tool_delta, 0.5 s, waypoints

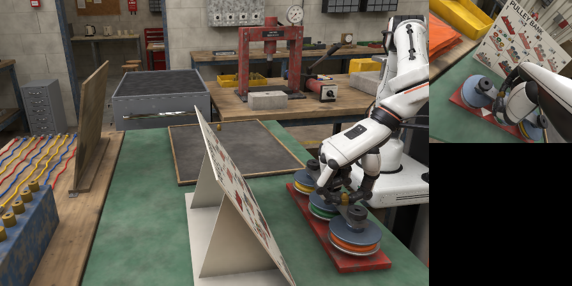R 279 415 648, 0 100 0, -99 0 -11, 3, tips 26 50 153, 25 84 156, 9 64 89, -14 61 80, -31 59 73. Base. Camera 501, -1 37 93, 100 3 0

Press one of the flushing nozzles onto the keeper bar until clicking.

R500500499500500500508t500494500i499506500m500500500r500500500l501500501 B500500500
